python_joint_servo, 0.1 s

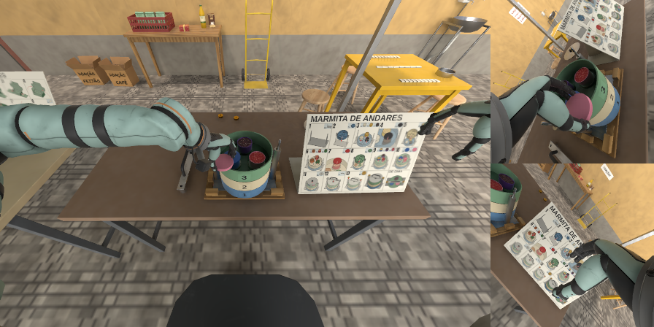R joints 120 123 -98 122 121 -74 34, 399 -416 336, -1 0 -100, 99 17 -1, 64, tips 13 1 104, 18 78 105, 4 77 105. L joints 89 61 -72 126 85 -71 72, 444 61 221, 0 0 -100, -77 64 0, 53, tips 13 -6 105, 18 -72 106, 4 -73 105. Torso joints 237. Base. Head 0 43. Camera 144 -1 576, 63 0 -77, 0 -100 0
right.servo_j([2.090, 2.149, -1.707, 2.123, 2.114, -1.296, 0.602])
right.gripper.move(0.064)
right.move_thumb(0.013, 0.001, 0.104)
right.move_index(0.018, 0.078, 0.105)
right.move_middle(0.004, 0.077, 0.105)
left.servo_j([1.553, 1.070, -1.263, 2.197, 1.485, -1.245, 1.255])
left.gripper.move(0.053)
left.move_thumb(0.013, -0.006, 0.105)
left.move_index(0.018, -0.072, 0.106)
left.move_middle(0.004, -0.073, 0.105)
torso.move(0.237)
base.move(0.000, 0.000, 0.000)
head.move(0.000, 0.750)

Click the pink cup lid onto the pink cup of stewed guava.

right.servo_j([2.090, 2.150, -1.707, 2.123, 2.115, -1.295, 0.600])
left.servo_j([1.612, 0.908, -1.272, 2.036, 1.502, -1.273, 1.263])
left.gripper.move(0.039)
left.move_thumb(0.013, -0.020, 0.104)
left.move_index(0.018, -0.064, 0.105)
left.move_middle(0.004, -0.068, 0.104)
